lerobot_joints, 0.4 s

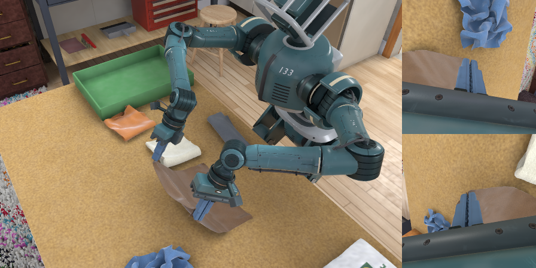R joints 107 6 -104 77 -98 74 136, 575 27 142, 47 -1 -89, -78 -47 -41, 2. L joints 115 53 -114 97 -95 64 116, 574 283 146, 47 0 -88, 83 -34 44, 2. Torso joints 279. Base. Camera 871 787 999, -37 -62 -69, -86 51 1
{"right_j1.pos": 106.7, "right_j2.pos": 5.7, "right_j3.pos": -103.8, "right_j4.pos": 77.0, "right_j5.pos": -97.9, "right_j6.pos": 73.8, "right_j7.pos": 135.7, "right_grip.pos": 2, "left_j1.pos": 114.9, "left_j2.pos": 52.7, "left_j3.pos": -113.8, "left_j4.pos": 97.2, "left_j5.pos": -95.4, "left_j6.pos": 64.1, "left_j7.pos": 116.2, "left_grip.pos": 2, "t1.pos": 279.0, "forward.pos": 0.0, "left.pos": 0.0, "turn_left.pos": 0.0}

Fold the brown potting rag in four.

{"right_j1.pos": 107.5, "right_j2.pos": 7.3, "right_j3.pos": -103.7, "right_j4.pos": 83.1, "right_j5.pos": -98.7, "right_j6.pos": 74.6, "right_j7.pos": 141.5, "right_grip.pos": 4, "left_j1.pos": 115.4, "left_j2.pos": 56.1, "left_j3.pos": -114.1, "left_j4.pos": 103.2, "left_j5.pos": -97.6, "left_j6.pos": 64.6, "left_j7.pos": 120.3, "left_grip.pos": 3, "t1.pos": 279.0, "forward.pos": 0.0, "left.pos": 0.1, "turn_left.pos": 0.0}
